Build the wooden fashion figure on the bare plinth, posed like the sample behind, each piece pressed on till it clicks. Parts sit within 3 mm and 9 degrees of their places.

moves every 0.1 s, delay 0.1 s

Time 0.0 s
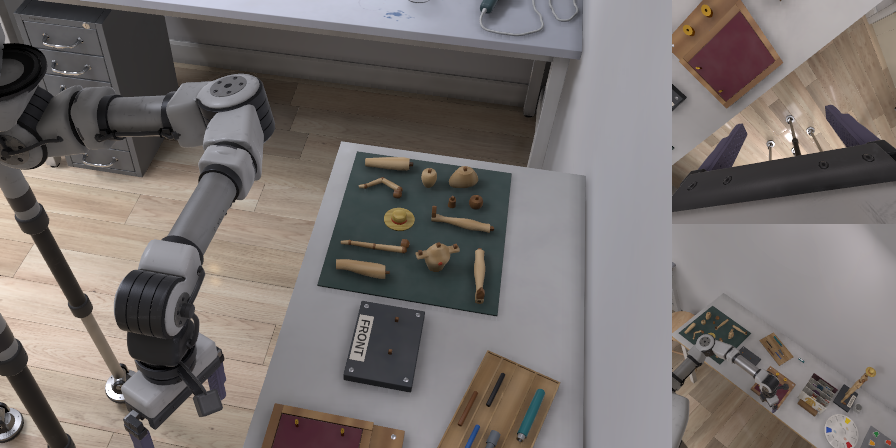C547 R451726369502600491442494419110e462676463

hold
B504502500
B513506500
B527512500
B540517501
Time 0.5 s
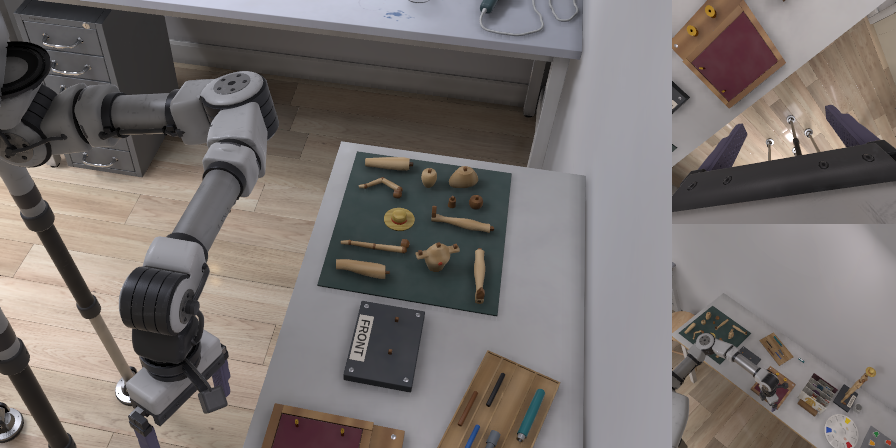C547 R455726372503600491442494419110e467676466

B549522501
B554524501
B556525501
B555524501
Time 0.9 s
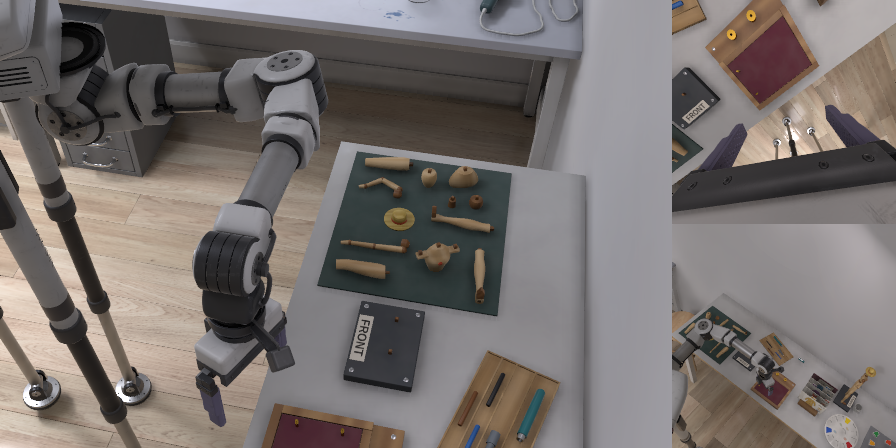C547 R475726387503600491442494419110e486676481

B549522501
B540517500
B528512500
B514506500
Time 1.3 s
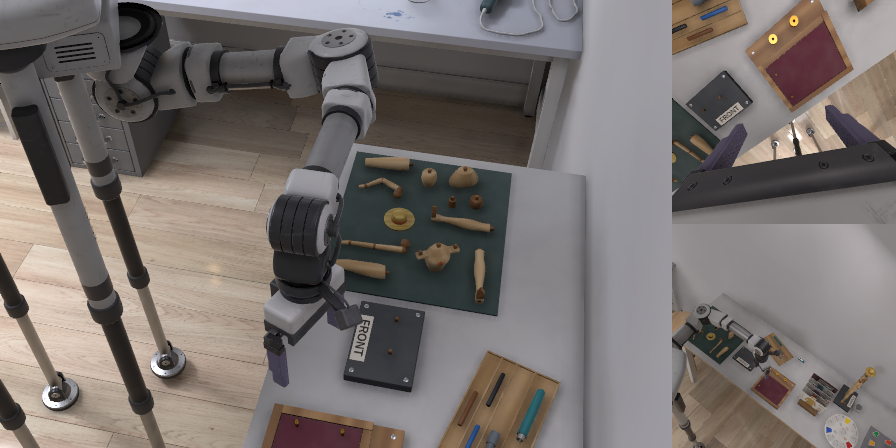C547 R491726399502600491442494418110e502676493

hold
hold
hold
hold
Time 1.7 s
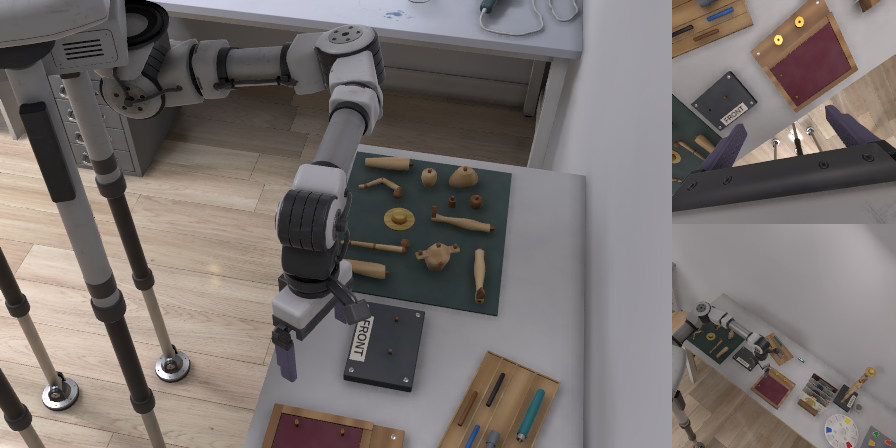C547 R491726399502600491442494418110e502676493

hold
hold
R500500501500500500460
R504501504500500500460
R508503510499501500460
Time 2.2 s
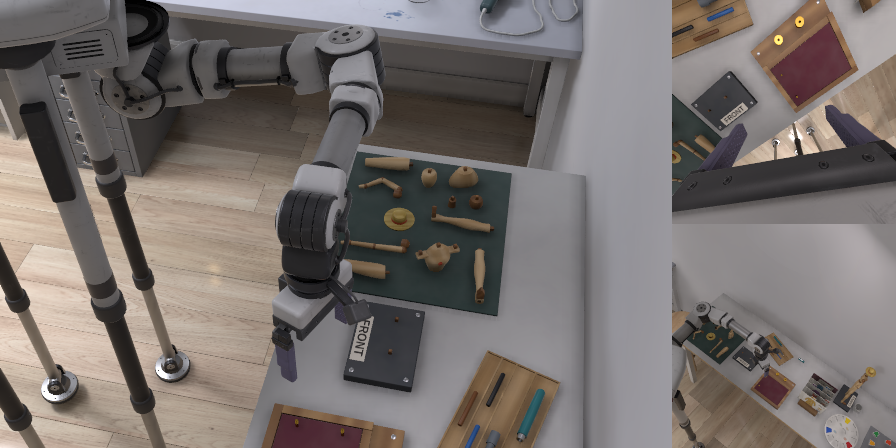C547 R491726399502600491442494418110e502676494

R516505519498503500500
R524507527497506500460
R529509532494510500460
R531510535491513500471
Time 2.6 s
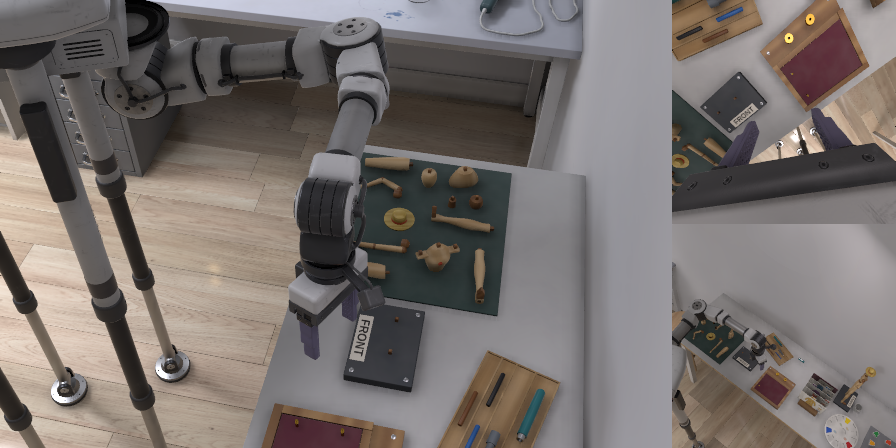C547 R500729410502599486435490424053e505680508

R533510537490515499500
R533509537490516498500
R533510536490516498500
R533510535489516497500
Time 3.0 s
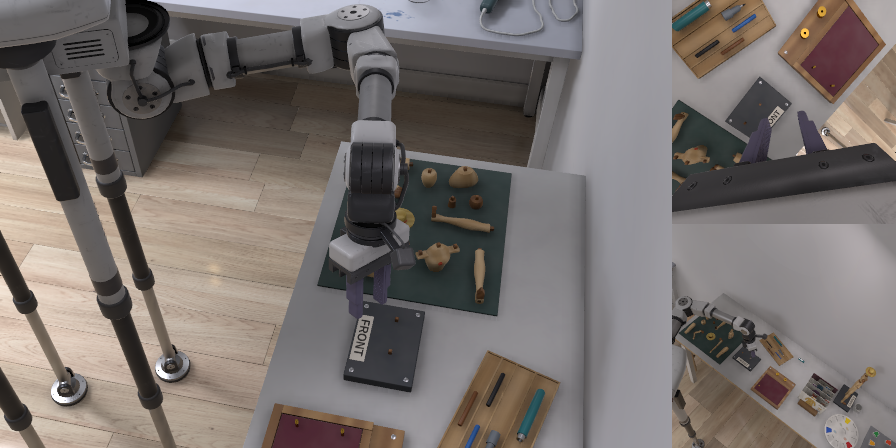C547 R512733424500596473422483440038e503690531

R533510536489516496500
R532510536489516496500
R532510536489515495500
R533511536489515495500
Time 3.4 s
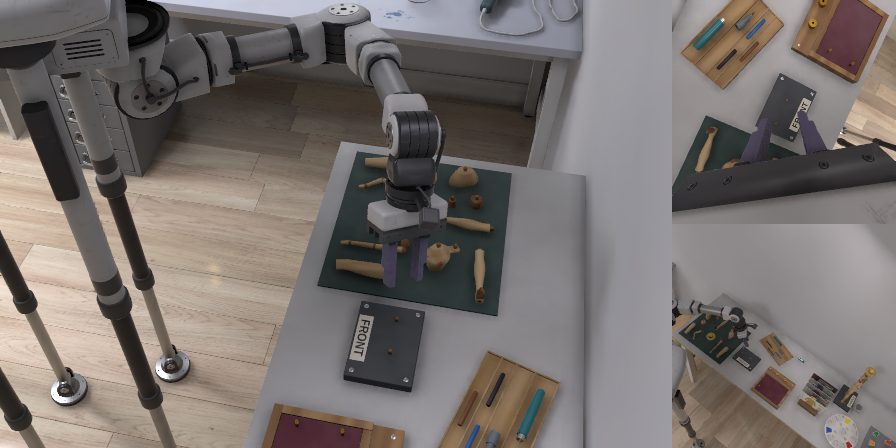C547 R527738441497590457408480466038e497702549

R533510536489515494500
R533510536489515493500
R533511536489514493500
R533512535489514493500
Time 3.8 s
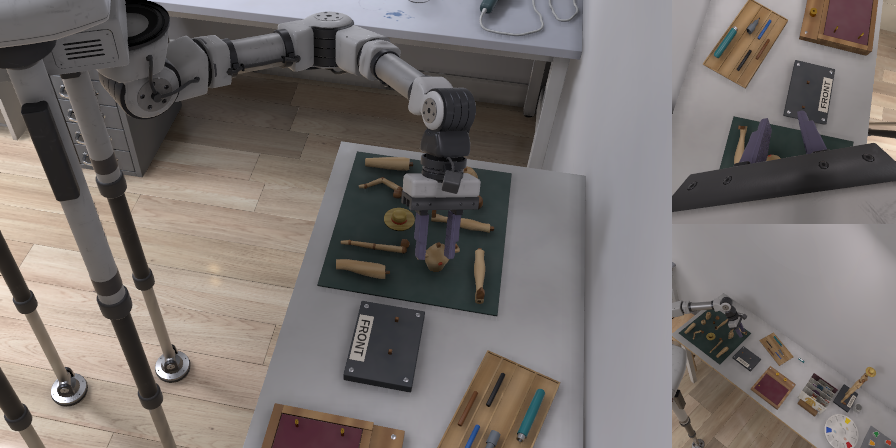C547 R539741455495584446402485486038e490714558

R533512535489514492500
R533512535489513491500
R531513533490510492500
R529514530493507494500
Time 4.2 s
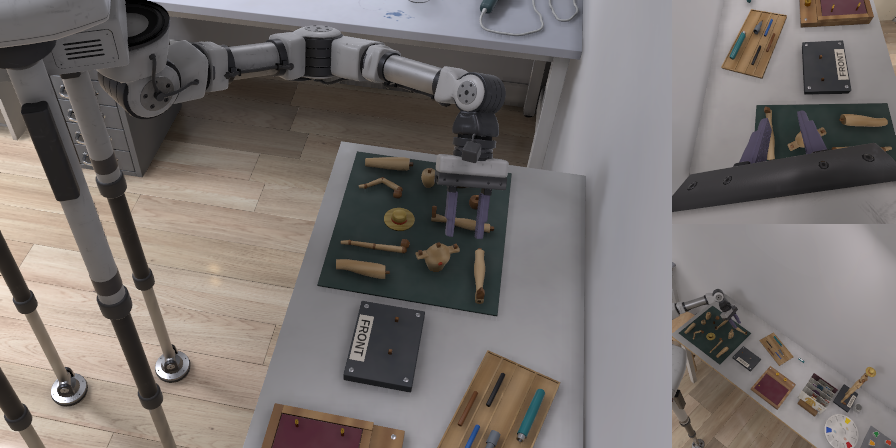C547 R555747472492574433400497508038e486722560

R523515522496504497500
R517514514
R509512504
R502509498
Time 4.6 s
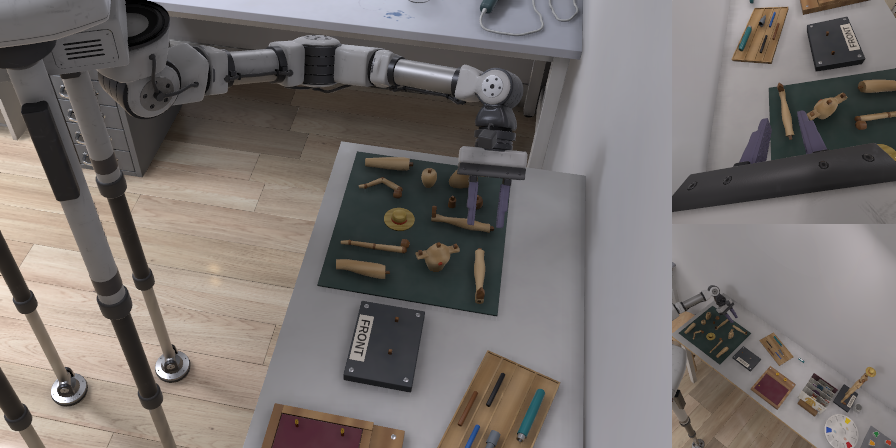C547 R562752479491572431401499512038e487724558

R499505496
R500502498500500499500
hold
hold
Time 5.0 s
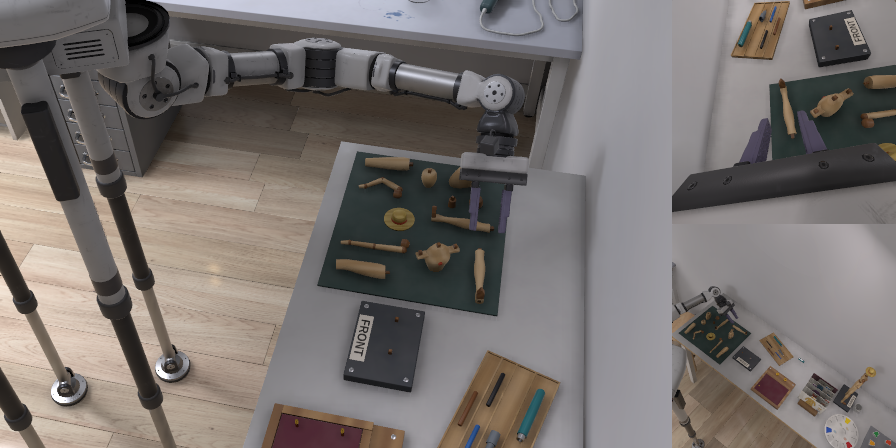C547 R562754477492572431401500512038e487725558

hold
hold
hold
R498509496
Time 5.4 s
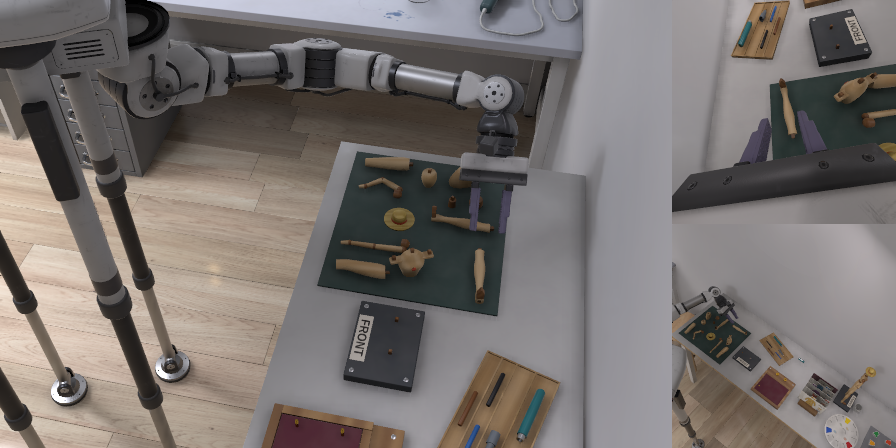C547 R562754477492572431401500512038e487725558

R497519491
R496526489501499500500
R496525489
R496522489
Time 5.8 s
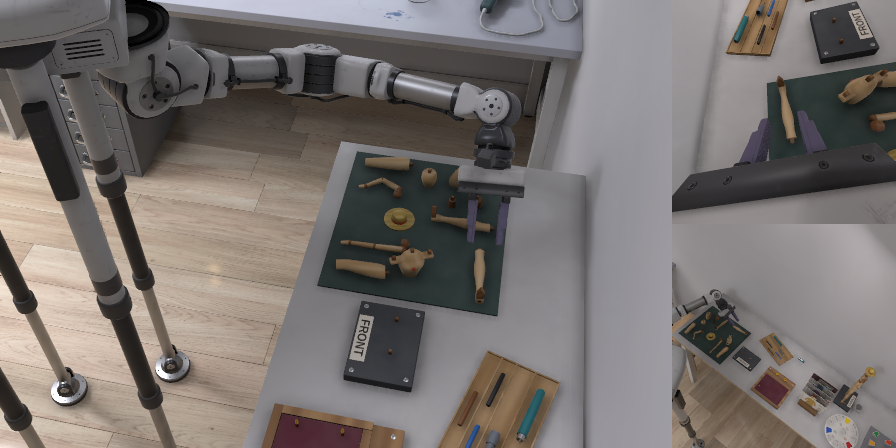C547 R561762474492572432401500511038e486729556

R498519488
R498516489
R499512492
R500507495
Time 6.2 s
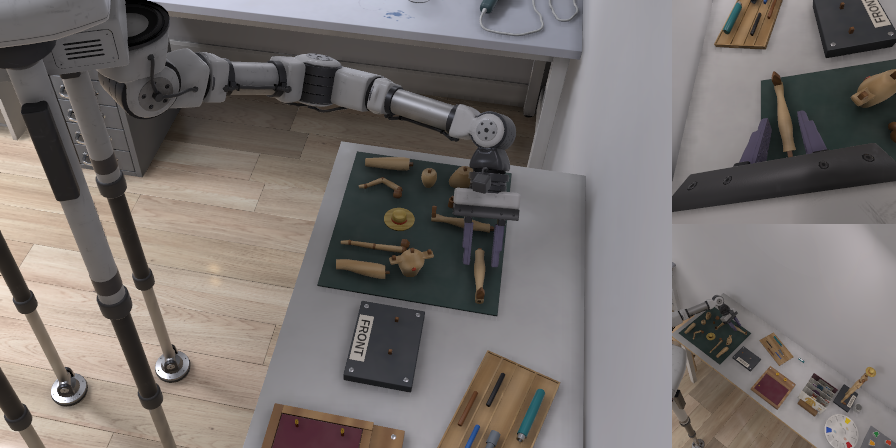C547 R560770469492572432401500511038e486732554

R500504498
hold
R500500500
hold
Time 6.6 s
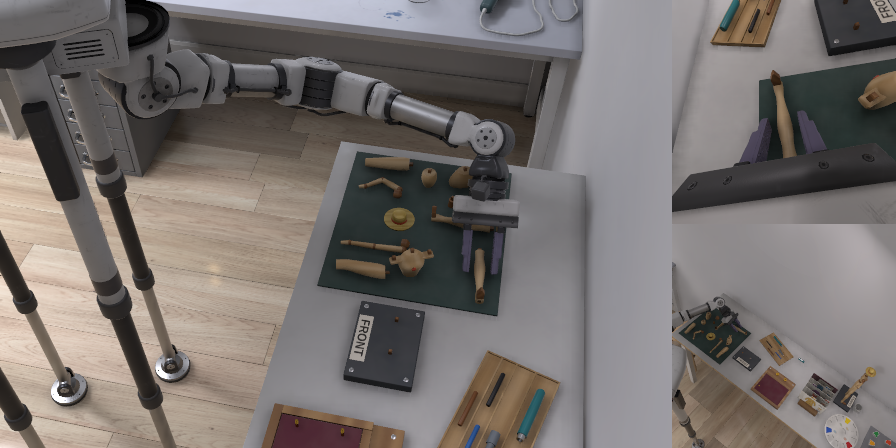C547 R560771468493573432401500511038e486733553

hold
R500500500500500500462
hold
hold
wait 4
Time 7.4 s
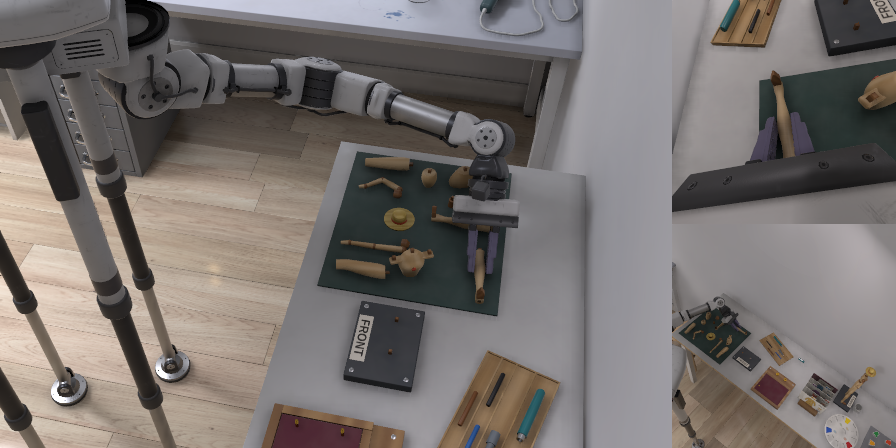C547 R560771468493573432401500511018e486733553

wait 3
R500495500
R499489499
R495480496501501497500
R490474491501503493500
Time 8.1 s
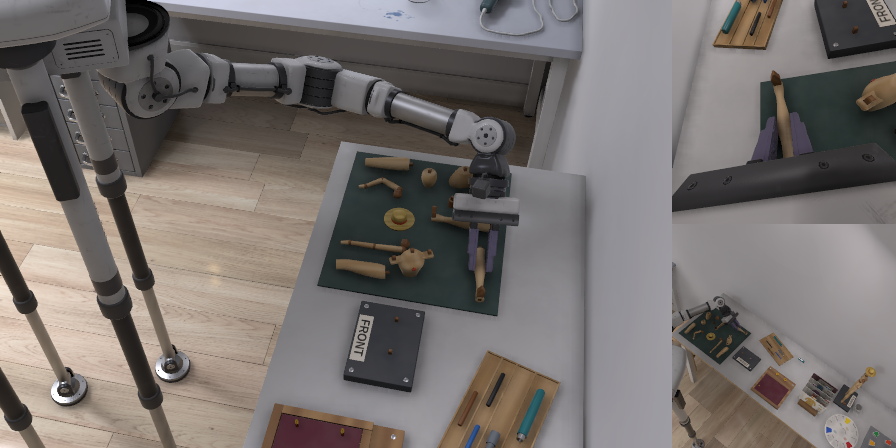C547 R559768468493573432401501511018e486731554

R485475485503507484500e496495510
R481481480505512476500e494497511
R479486479507515471500e495496510
R479488480509515471500
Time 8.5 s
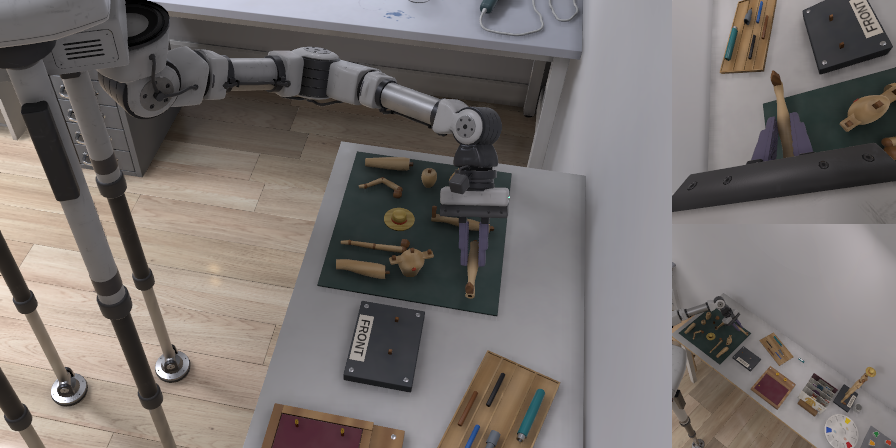C547 R553759461504577436406526524018e484729559

R480489481510516471500
R480490480512516472500
R480490480514516473500
R479490480515517474500
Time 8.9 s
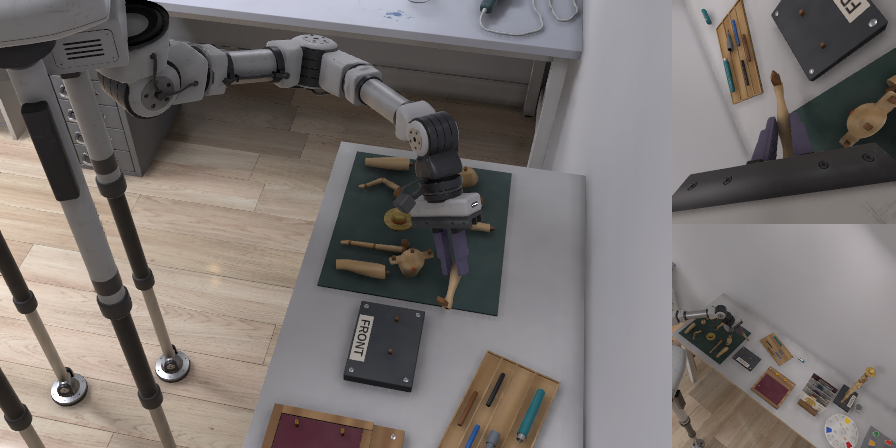C547 R544754453524581447432554550018e486722560

R479491480516517475500
R479492480518516476500
R479491480520516477500e520471478
R479491480521516478500
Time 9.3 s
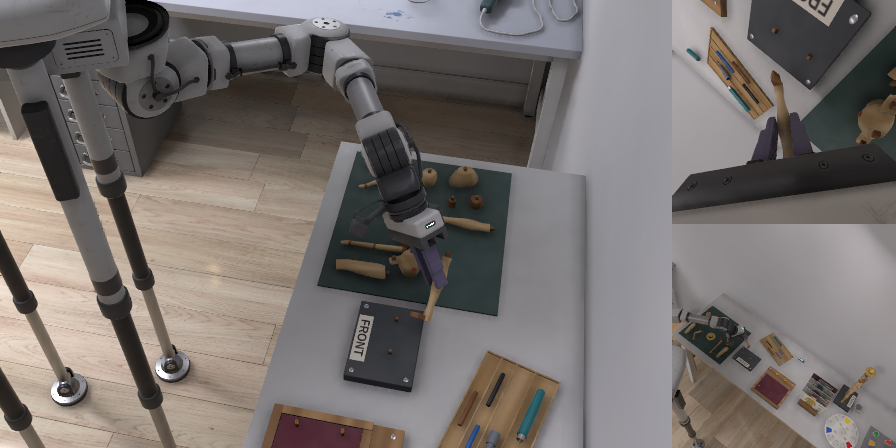C547 R535750444542581459469555577018e493710554

R478492480522516479500
R478492480523516480500
R478493480524515481500
R478495480524514483500
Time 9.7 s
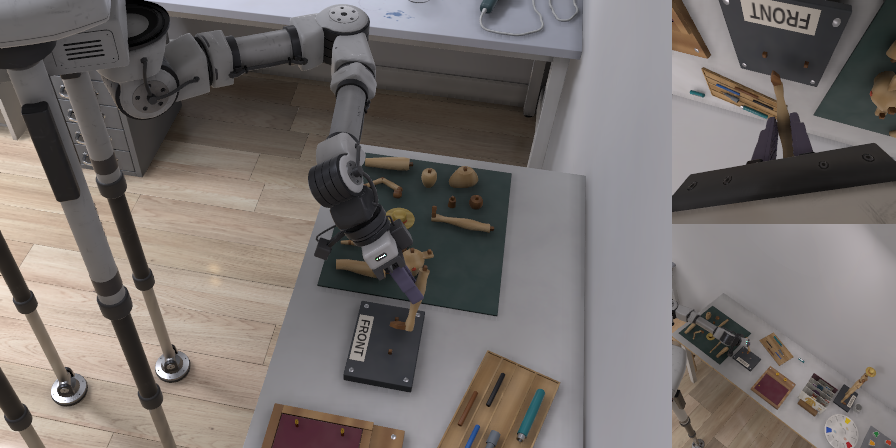C547 R526747436558577474503531595018e502694538

R478496480521511487500
R479499482516508491500
R484504486509504495500
R489508491
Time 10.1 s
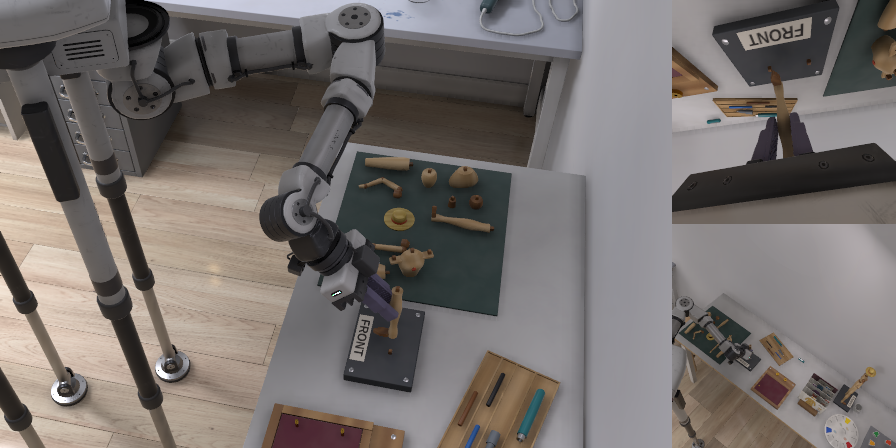C547 R518746427568571485520501598018e505686519

R495508496501500500500e502509493
R499507499e501507498
R500505500
R500502500
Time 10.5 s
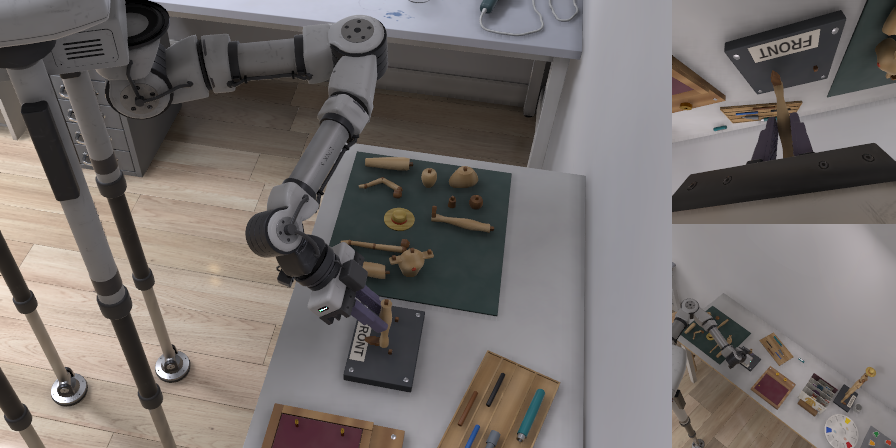C547 R516749426569571486520500598018e505688517

hold
hold
R503501500
R505503499
R506504499
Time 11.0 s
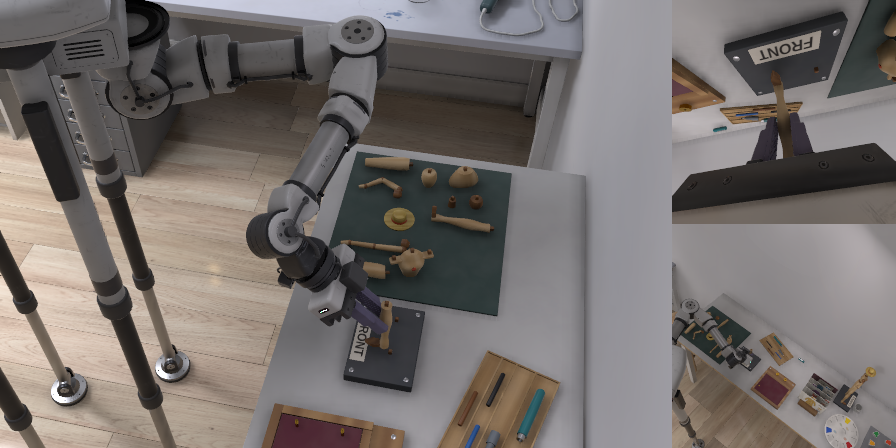C547 R516749426569571486520500598018e506688517

R505503499
R504503500
R502504500500501501500
R501504500
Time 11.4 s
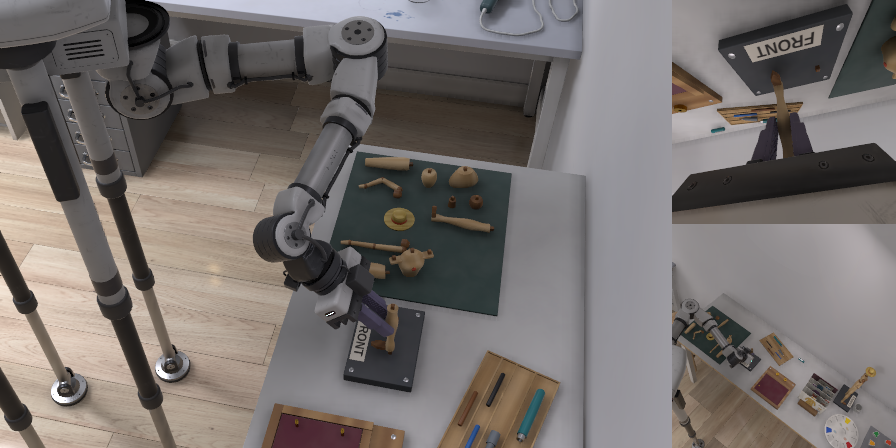C547 R518751425568572486521500598018e506689517

R500504500500500500500
R500505500
R500506500
R500506500
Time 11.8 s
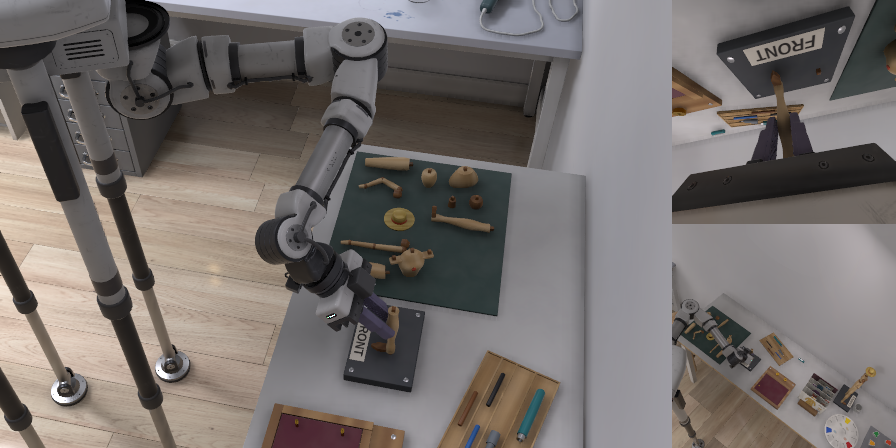C547 R519753425568572486521500598018e506690517

R500505500
R500503499
hold
hold
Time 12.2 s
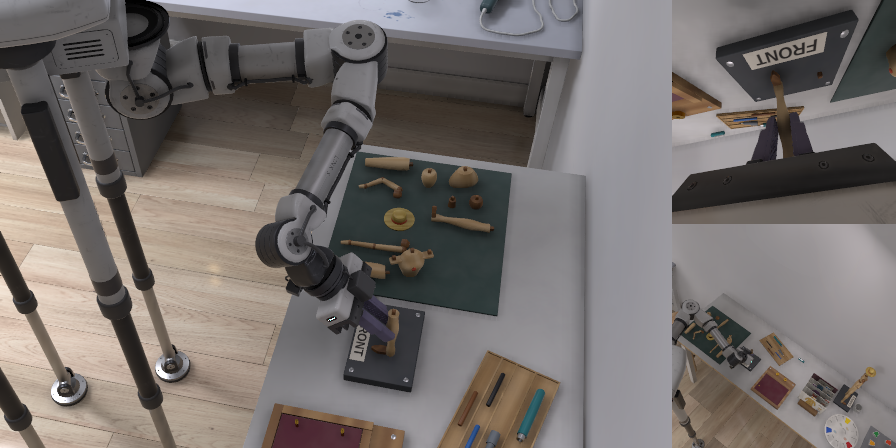C547 R519754425569571486521500598018e506690517

hold
R500504500
R500505500
R500507500
R500507500
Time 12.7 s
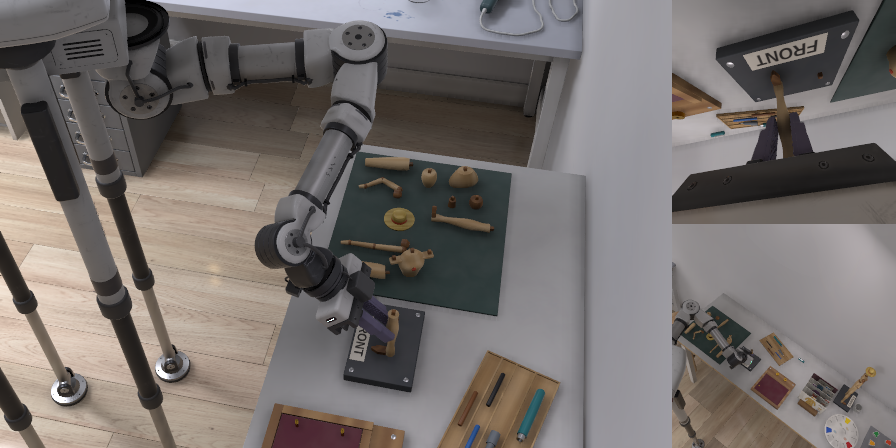C547 R518754425569571485521500598018e506691517

hold
hold
R500504500
R500501500
R500499500
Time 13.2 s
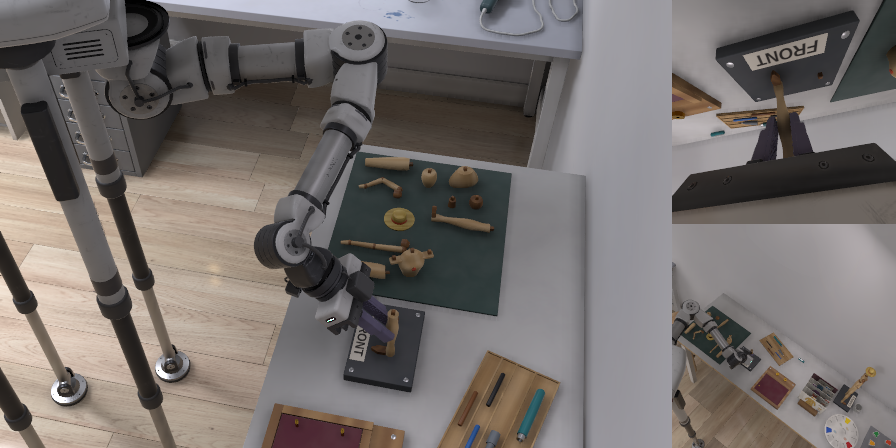C547 R518754425569571485521500598018e506690517

R500498500
hold
hold
R500498500500500500520
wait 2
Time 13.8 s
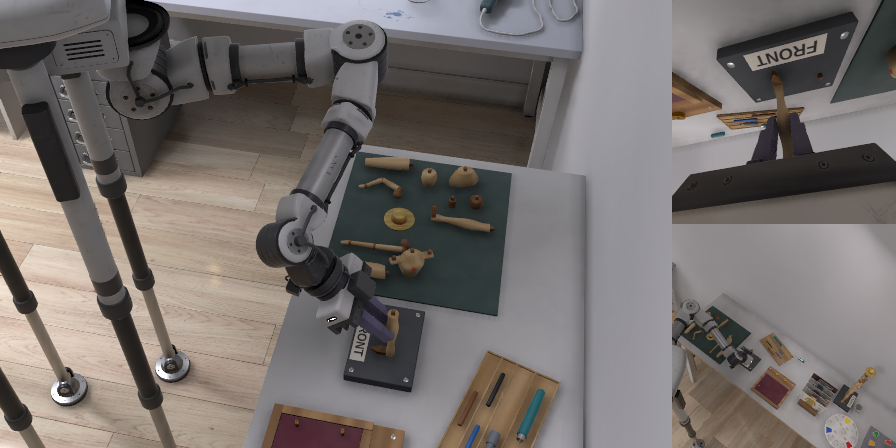C547 R518754425568572486521500598018e506690517

hold
hold
hold
R500499500
hold
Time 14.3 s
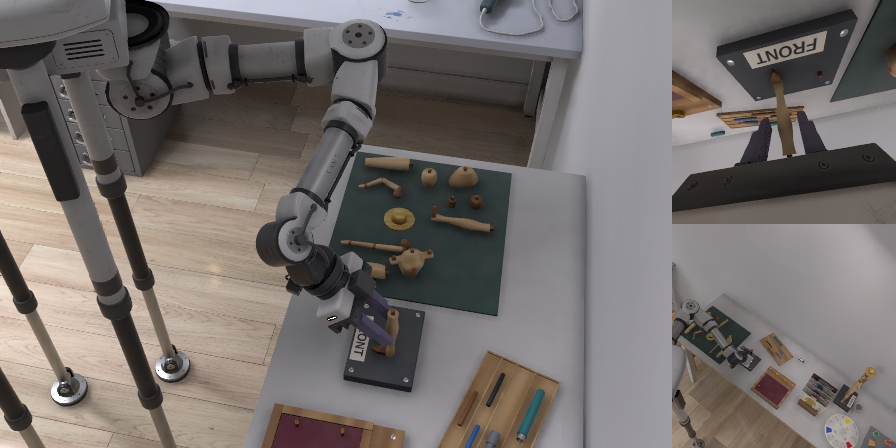C547 R518754425568572486521500598038e506690517

hold
hold
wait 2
R496498501
R491494502
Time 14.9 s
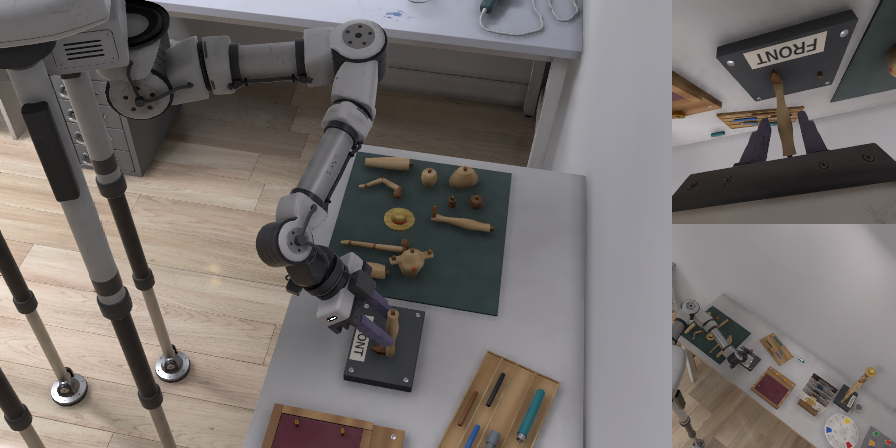C547 R518754425568572486521500598038e506690517

R483485504
R479477509500500501500
R481477524502500506500e497490524
R488482539504500512500e493492542
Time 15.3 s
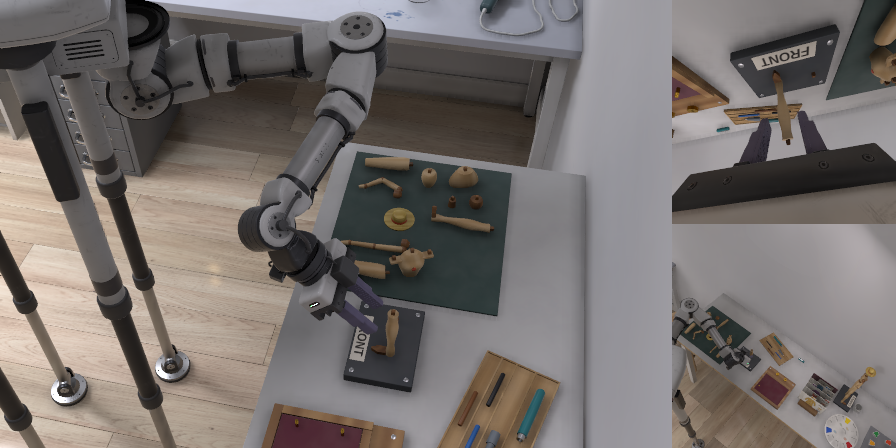C547 R510746430566574486521500598038e505686521

R501492547505501517500e488496557
R514500548506501520500e484500559
R522506547507501521500e483506555
R526507545506502522500
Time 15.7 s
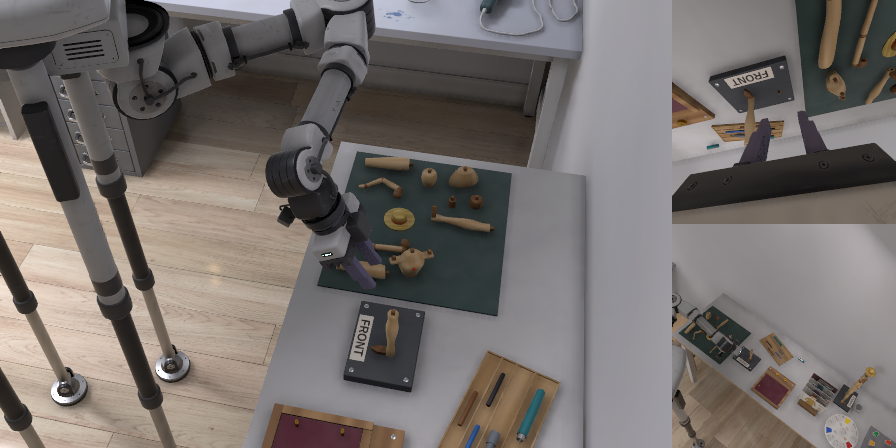C547 R515745452540591493523497597038e499686544

R528507543506502522500
R530506542506501521500
R531506540506501521500
R533506539506501521500
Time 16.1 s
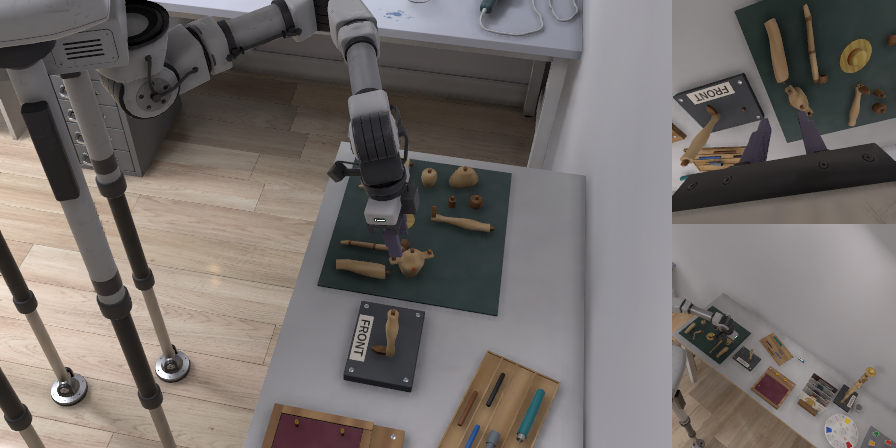C547 R526747468513599499525497597038e494688555

R534505538506502521500
R534505537506502521500
R535505536506502521500
R536505534506501521500e514500471
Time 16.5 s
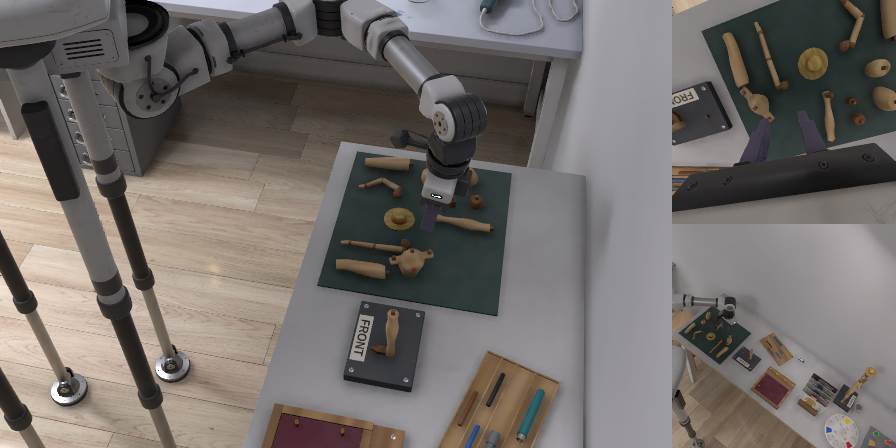C547 R542750486478597508529498596038e496690551

R536506532505501518500e515499467
R535507528504501514500e515502464
R528510521502501508500
R520513514502500503500
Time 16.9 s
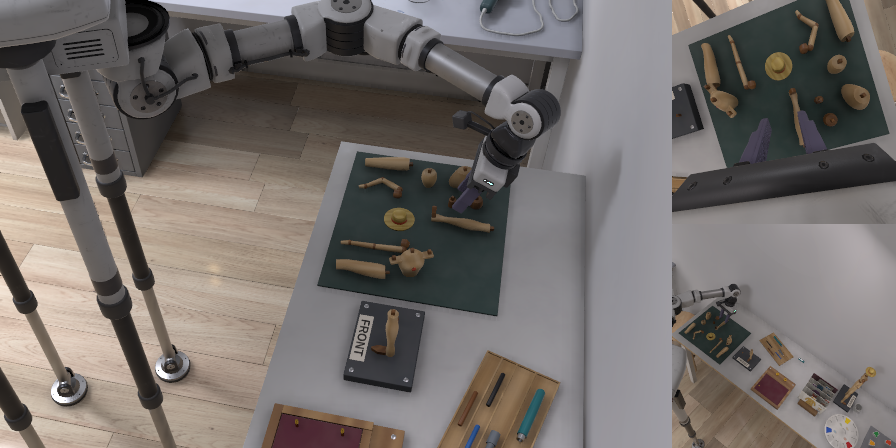C547 R554752496461591512529500596038e501692538

R511513508
R504511503
R501506500500501500500
R500503499
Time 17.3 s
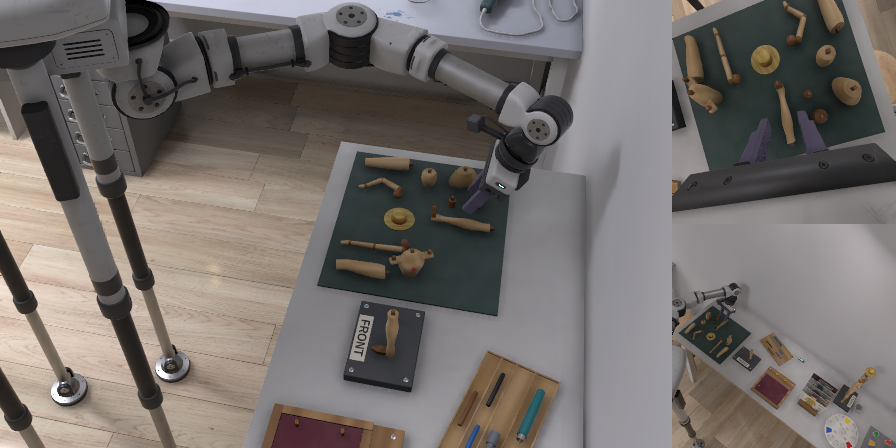C547 R557757498460591513530500595038e502694535

hold
hold
hold
R501510500
R501521500500499499500
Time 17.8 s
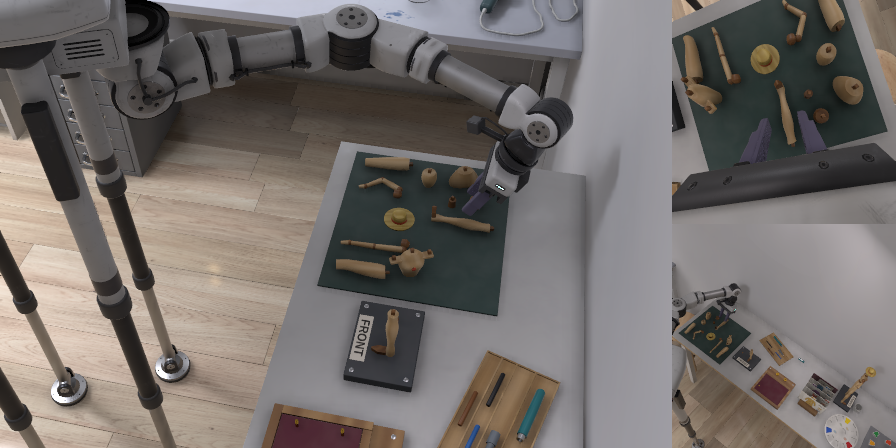C547 R557757498460591513530500595038e502695535

R500528500
R500527500
R500522499501500500500
R501516500
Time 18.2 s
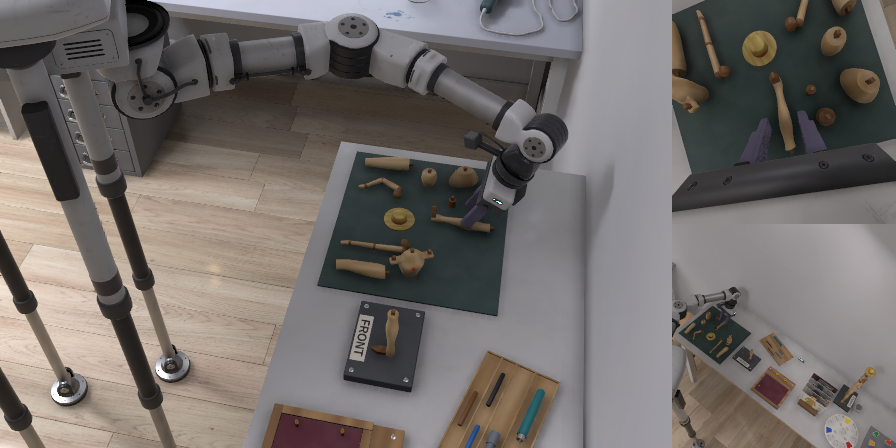C547 R557768498461591513529499596038e503700534

R501510500
R500505500
hold
hold
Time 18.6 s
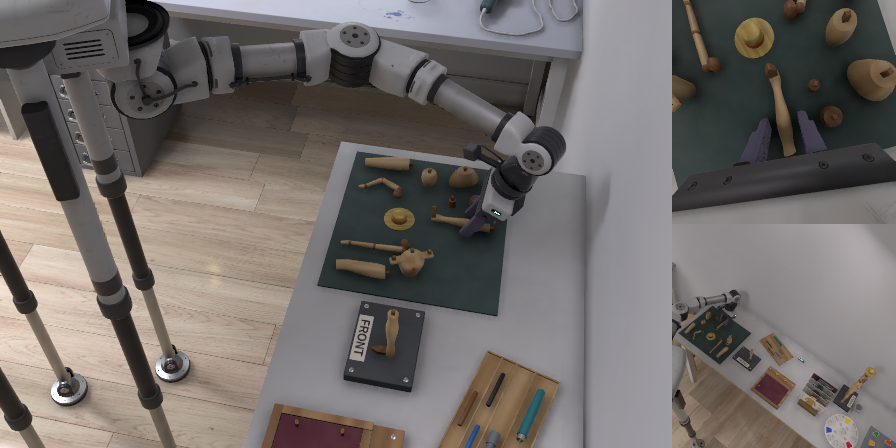C547 R557772498461591514529498596038e503702533

hold
R500500500500500500462
hold
hold
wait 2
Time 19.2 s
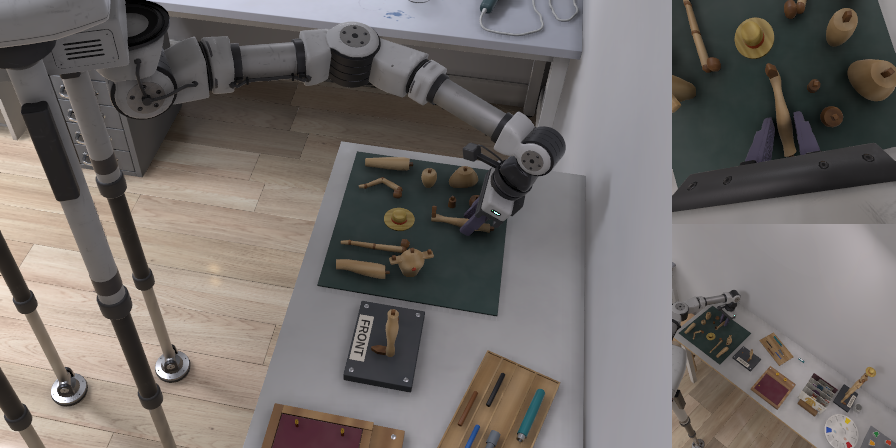C547 R557772498461591514529498596019e503702533

hold
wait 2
R500495500
R499488500
R496477498499500498500
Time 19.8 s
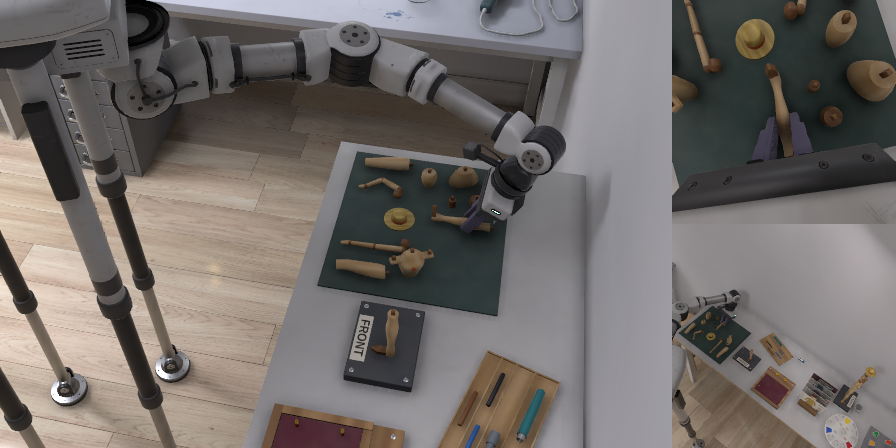C547 R557770498461591514529498596018e503701534

R490470495499500496500
R483467489498501488500
R477468483497501481500
R473469478496501476500
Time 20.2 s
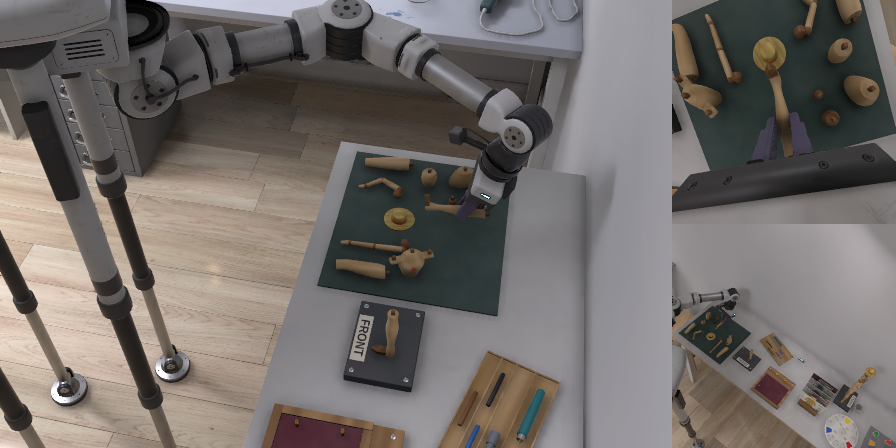C547 R551757493477597512530496595018e498691547

R472471475495501473500
R472474473495501472500
R473476471494501472500
R473478468494501472500
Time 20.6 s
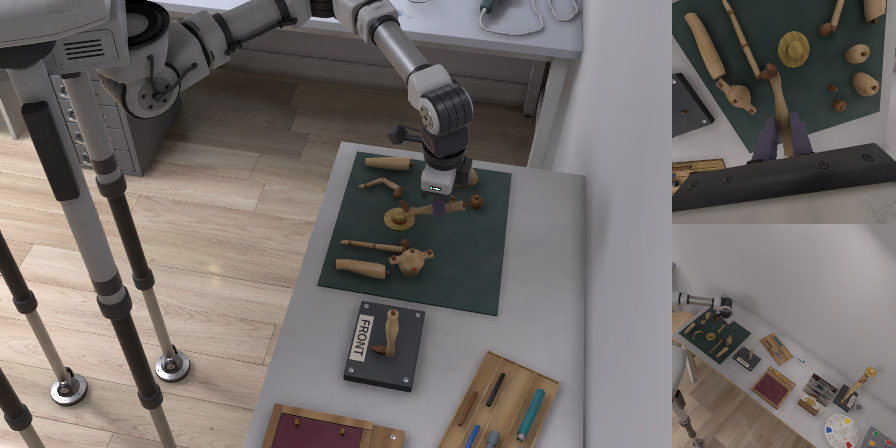C547 R539745482517598505529490595018e490680559

R473480466495501472500
R473483463495502472500e502486491
R475487461495502472500e510492481
R477492458494501471500e518495467
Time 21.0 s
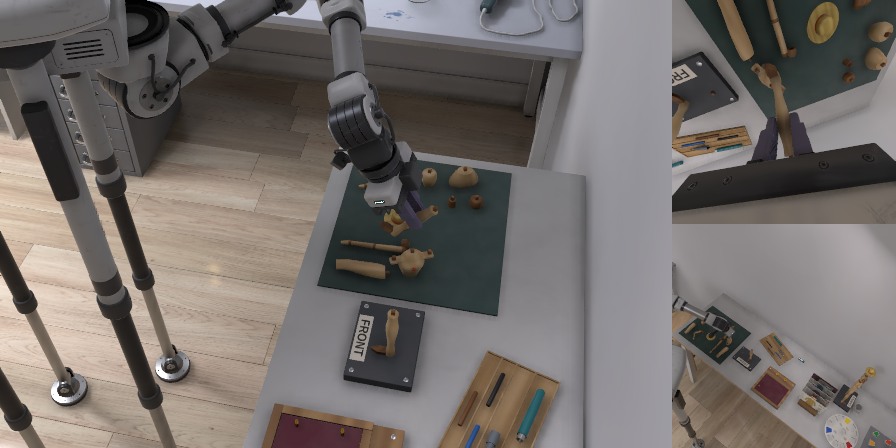C547 R528738466555583498526485595018e490674556

R479497457494501471500e524500452
R482503456495501472500e528506440
R486508457495501474500e527514433
R490514463496501480500e519507435
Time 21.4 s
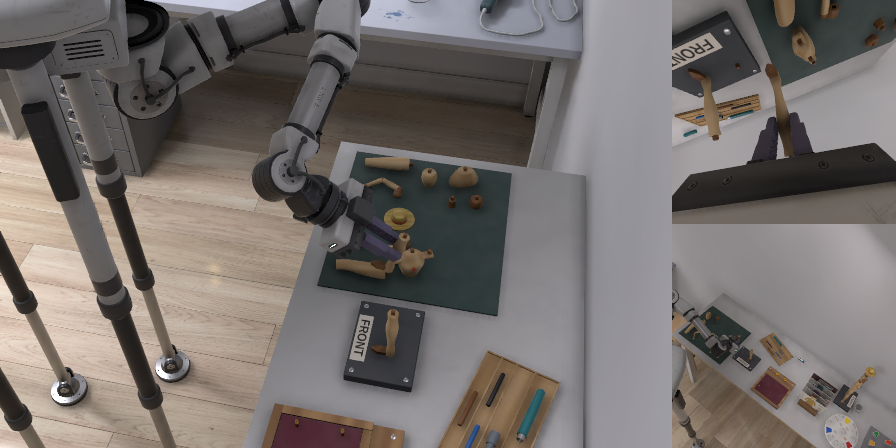C547 R521739448583555491521483596018e501676533

R494518472497501487500e511502447
R498517482e504497462
R499516491499500498500e501494475
R500512496e500495486
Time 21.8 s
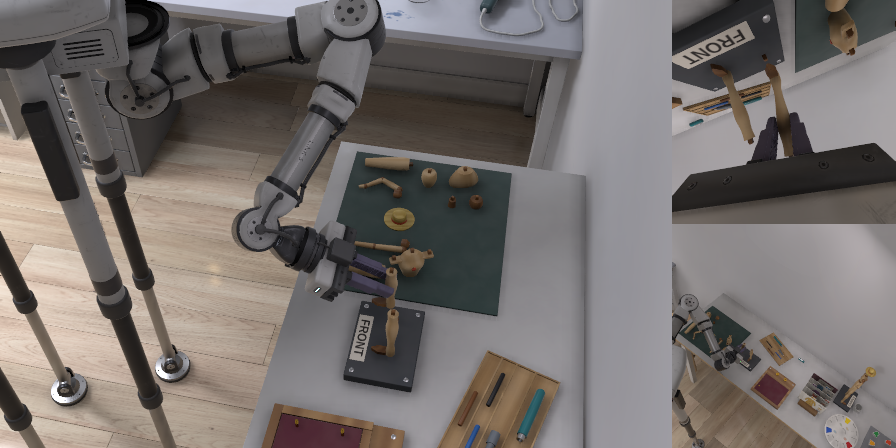C547 R519746439589544489520483596018e504676515

R500508499
R500504500
hold
R500501500
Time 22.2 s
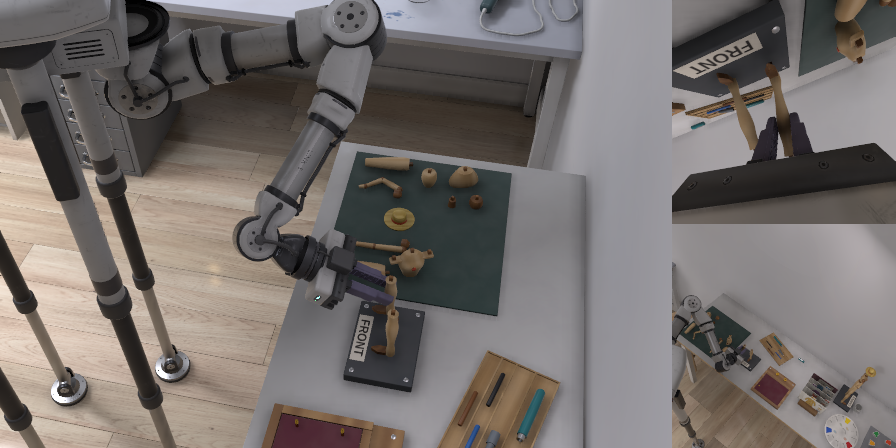C547 R519748439589544489520483596018e504676513

hold
hold
hold
R503501500501500500500
R505502499
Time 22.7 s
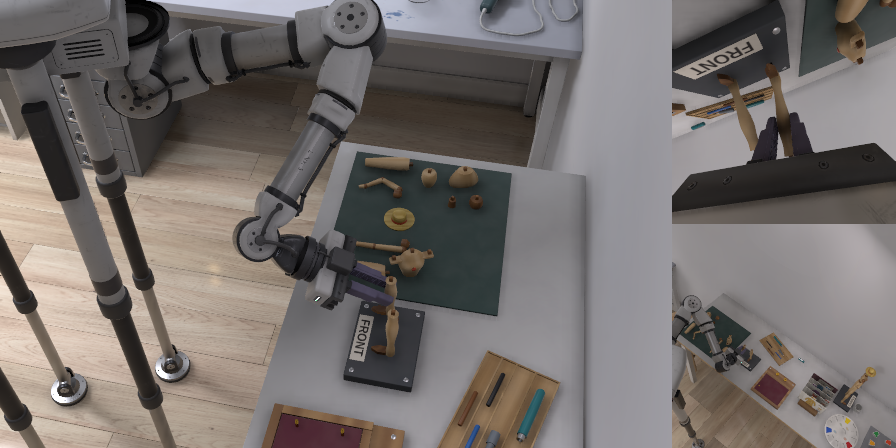C547 R520749439589544489520482596018e504676513

R506503499
R506503499
R505503499
R503503499
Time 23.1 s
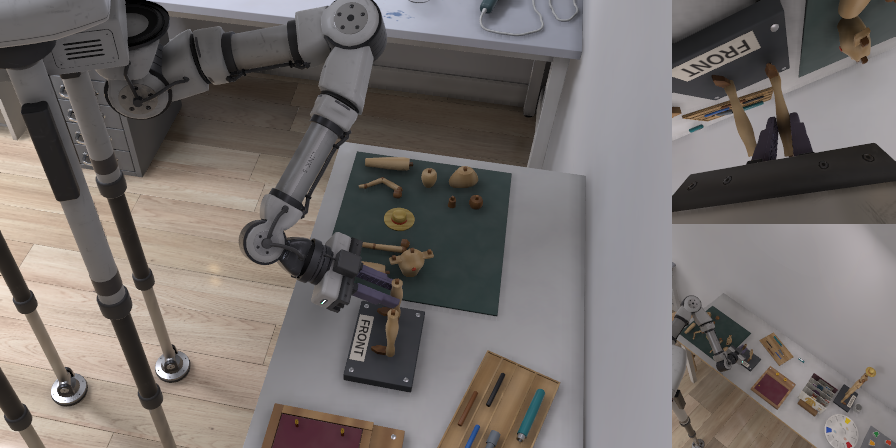C547 R522750439589544490520482596018e504676513

R501503500501501500500
R500504500
R500505500500500500500
R500506500
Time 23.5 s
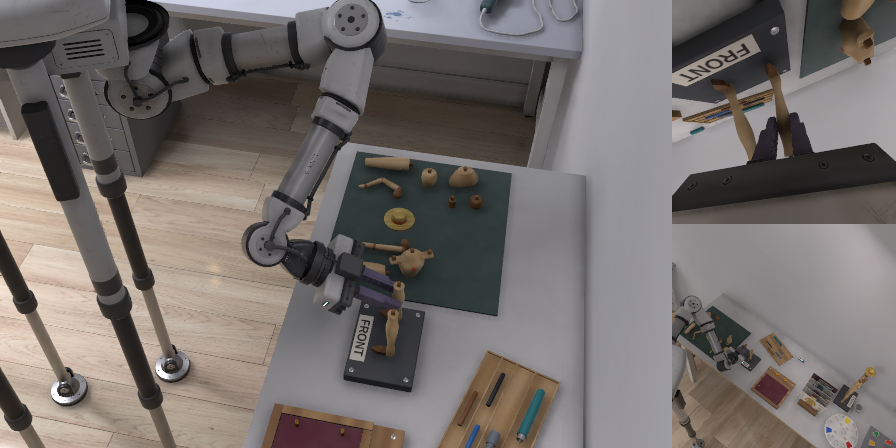C547 R522751439589544489521482596018e504677513

R500506500
R500505500
R500503500
hold
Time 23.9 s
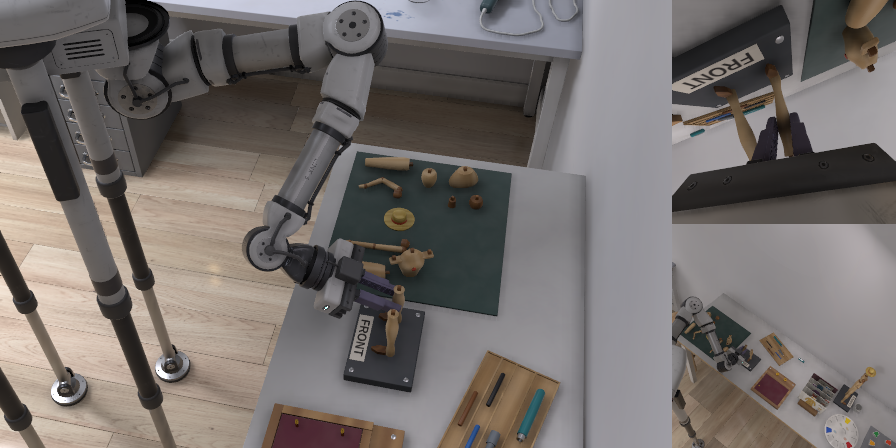C547 R522753439589544489520482596018e504678512

hold
R500503500
R500505500
R500506500
R501507500
